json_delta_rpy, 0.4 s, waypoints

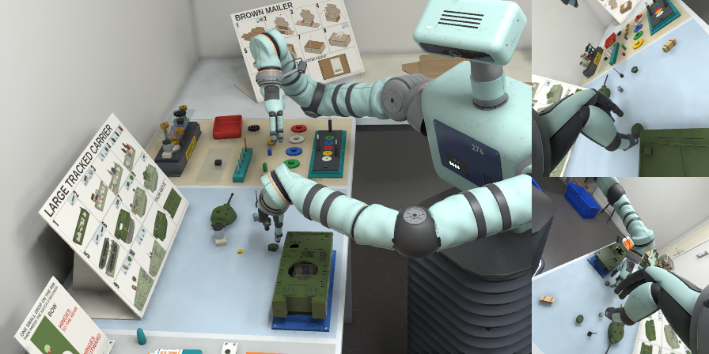R 392 -350 203, 0 0 -100, 53 85 0, 26, tips 12 20 104, 18 59 105, 4 59 106. L 501 -214 48, 0 0 -100, 3 100 0, 24, tips 12 -14 104, 12 -64 105, 5 -37 62. Base. Camera 1035 864 919, -38 -77 -52, -87 49 -9

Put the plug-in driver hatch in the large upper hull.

{"right": {"position": {"x": -0.2, "y": -0.5, "z": -0.2}, "grip": 0.33, "thumb": {"thumb_x": -0.1, "thumb_y": -0.2, "thumb_z": 0.0}, "index": {"index_x": 0.0, "index_y": -0.6, "index_z": -0.3}, "middle": {"middle_x": 0.0, "middle_y": 0.6, "middle_z": -0.8}}, "left": {"position": {"x": 1.7, "y": 2.0, "z": -33.9}, "rotation": {"roll": -0.1, "pitch": -0.1, "yaw": 0.0}, "thumb": {"thumb_x": 0.0, "thumb_y": 0.0, "thumb_z": 0.2}, "index": {"index_x": -0.1, "index_y": -0.2, "index_z": 0.0}, "middle": {"middle_x": 0.0, "middle_y": 0.0, "middle_z": -0.4}}, "base": {"forward": 0.0, "left": -0.1, "turn_left": 0.0}}
